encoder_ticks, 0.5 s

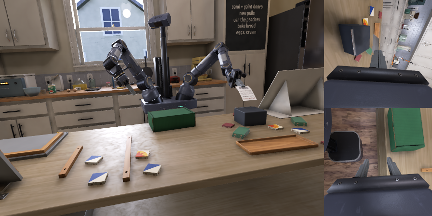R joints 49 15 28 94 7 71 -118, 424 -324 1001, 12 53 -84, 99 -1 14, 50. L joints 45 32 44 104 26 -14 22, 640 283 1009, 90 -13 -42, 42 -6 91, 0. Torso joints 478. Base. Camera 1510 -388 1142, -95 21 -22, 23 97 -6
2610,2218,2362,3119,2130,2854,704,50,2559,2410,2552,3232,2342,1892,2294,0,478,0,0,2048

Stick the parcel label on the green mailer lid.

2610,2219,2361,3120,2130,2852,703,50,2441,2418,2531,3298,2420,1749,2286,0,479,0,0,2048
